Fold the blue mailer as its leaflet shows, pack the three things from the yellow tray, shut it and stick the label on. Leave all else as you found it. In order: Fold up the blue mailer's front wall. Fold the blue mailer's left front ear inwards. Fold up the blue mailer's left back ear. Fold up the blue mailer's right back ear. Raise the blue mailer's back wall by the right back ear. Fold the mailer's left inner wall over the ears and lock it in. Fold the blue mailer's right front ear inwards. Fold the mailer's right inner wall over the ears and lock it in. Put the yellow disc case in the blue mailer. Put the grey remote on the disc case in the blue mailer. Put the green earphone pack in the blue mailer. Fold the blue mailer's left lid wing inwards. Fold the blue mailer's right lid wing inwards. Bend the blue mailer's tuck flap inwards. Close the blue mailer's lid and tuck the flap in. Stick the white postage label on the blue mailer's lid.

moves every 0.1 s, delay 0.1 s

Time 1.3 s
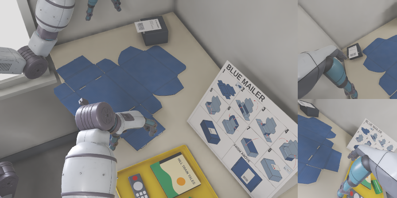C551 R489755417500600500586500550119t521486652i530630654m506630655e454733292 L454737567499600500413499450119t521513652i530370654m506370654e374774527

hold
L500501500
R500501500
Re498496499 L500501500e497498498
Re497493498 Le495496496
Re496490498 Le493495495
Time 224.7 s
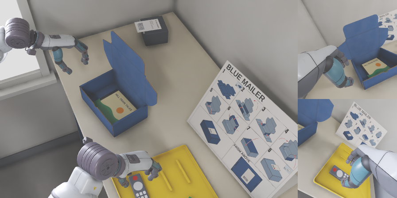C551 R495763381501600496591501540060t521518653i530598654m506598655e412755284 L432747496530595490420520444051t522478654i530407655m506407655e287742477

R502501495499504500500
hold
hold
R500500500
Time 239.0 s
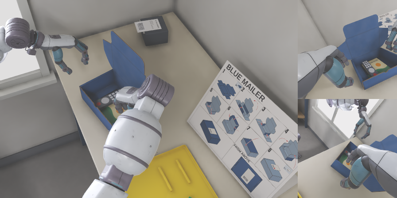C551 R492753432502600503428500570069t521513653i530603655m506603655e460727322 L432747496530595490420520444051t522478654i530407655m506407655e287742477

R532499453499495500500
R532500453499496500500
R532503453498496501500
R532505453498495501500
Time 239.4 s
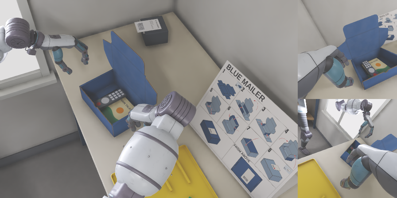C551 R505754413502600502424500565069t521513653i530603655m506603655e463723311 L432747496530595490420520444051t522478654i530407655m506407655e287742477

R532507453499495500500
R532509453499495500500
R532510453499496500500
R532510454499496500500
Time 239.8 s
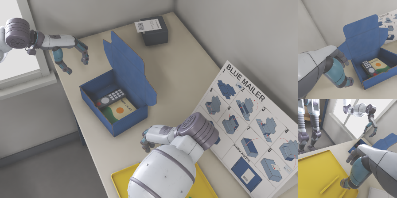C551 R518757394501600502420500560069t521513653i530603655m506603655e465718303 L432747496530595490420520444051t522478654i530407655m506407655e287742477

R531510454499496500500
R531510454498495500500e509482486
R530510455498495500500e512477486
R528508459499496500500e510480489
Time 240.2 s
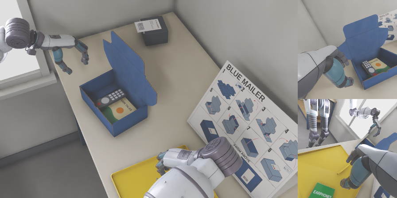C551 R527760379500600501417499556069t521513653i530603655m506603655e467714298 L432747496530595490420520443051t522478654i530407655m506407655e287742477

R500502500500500500500
hold
hold
hold
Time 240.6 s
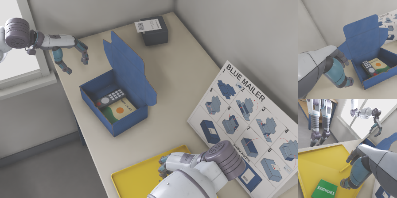C551 R527761379500600501417499556069t521513653i530603655m506603655e467714298 L432747496530595490420520444051t522478654i530407655m506407655e287742476

hold
hold
Re495509508
Re491517515
Re489521519
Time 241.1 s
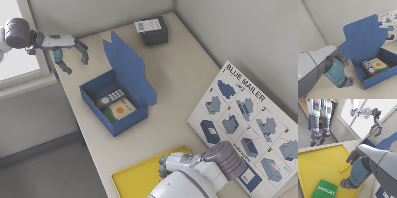C551 R528760379500600501417499556069t521513653i530603655m506603655e466717301 L432747496530595490420520444051t522478654i530407655m506407655e287741477

R500501500e490519519
Re490517521
Re491513518 L500499500
hold
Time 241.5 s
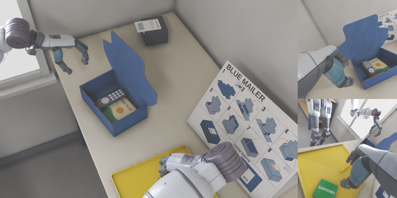C551 R528761379500600502417499556069t521513653i530603655m506603655e461724308 L432747496530595490420520444051t522478654i530407655m506407655e287742477

hold
R498500502499502500500
R496499505500505500500e499501494
R494499509500509500500e499501487
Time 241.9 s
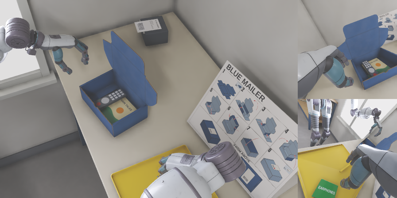C551 R527761379500600501418499557069t521513653i530603655m506603655e461725308 L432747496530595490420520444051t522478654i530407655m506407655e287742476

R492498511500513500500e498500482
R489498514500517500500e495503481
R488496517500520500500e490508485
R489497516500521501500
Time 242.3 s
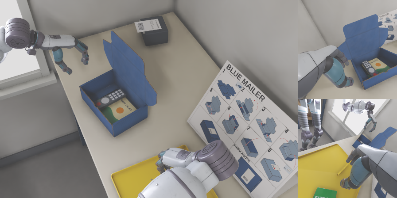C551 R524760385500600500431500572069t521513653i530603655m506603655e459726302 L432747496530595490420520444051t522478654i530407655m506407655e287741477

R490498515501521501500
R494498511501521500500
R497499507501521499500
R500500503501521500500
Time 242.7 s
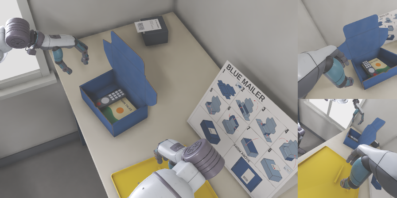C551 R520759390500600500458500591069t521513653i530603655m506603655e453731298 L432747496530595490420520444051t522478654i530407655m506407655e287742477

R502500501501521500500
R504500500500520500500
R504500500500520500500
R504500500500520500500
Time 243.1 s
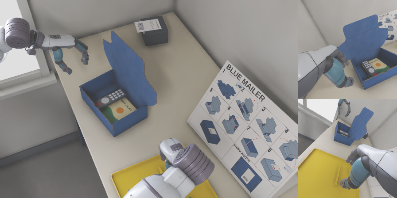C551 R522759391499600500486500599069t521513653i530603655m506603655e448735295 L432747496530595490420520444051t522478654i530407655m506407655e287742477

R504500499501521499500
R504499499501521499500
R503500500500521499500
R504500500500520500500
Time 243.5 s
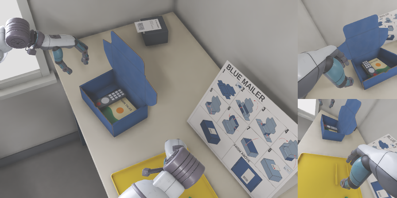C551 R523759390500600500516500599069t521513653i530603655m506603655e443739292 L432747496530595490420520444051t522478654i530407655m506407655e287742477

R504500500500520500500
R504500499500521499500
R504500498500521499500e486512504
R505501497500520499500
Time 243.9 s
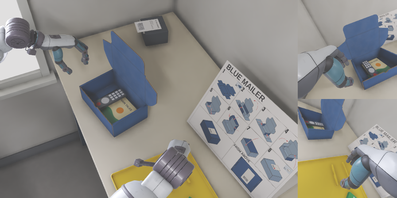C551 R525759390500600500541500591069t521513653i530603655m506603655e438743293 L432747496530595490420520444051t522478654i530407655m506407655e287742477

R505502495500520500500
R506501492500521500500
R507501491499521500500
R507502490499520499500
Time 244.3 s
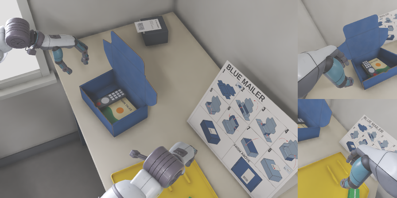C551 R527759388499600501565500576069t521513653i530603655m506603655e434747295 L432747496530595490420520444051t522478654i530407655m506407655e287742477

R507501490499520499500
R506502490500521499500
R507501490500521500500
R507502490499520500500
